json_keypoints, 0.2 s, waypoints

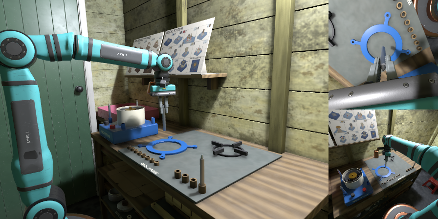R 589 -70 201, 0 -1 -100, -94 34 0, 13. Camera 25 -885 391, 56 81 -18, 82 -58 -4
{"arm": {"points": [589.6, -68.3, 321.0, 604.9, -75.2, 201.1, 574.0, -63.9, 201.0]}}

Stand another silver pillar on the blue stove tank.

{"arm": {"points": [613.1, -5.5, 324.8, 626.7, -10.7, 204.8, 599.7, -0.9, 204.8]}}
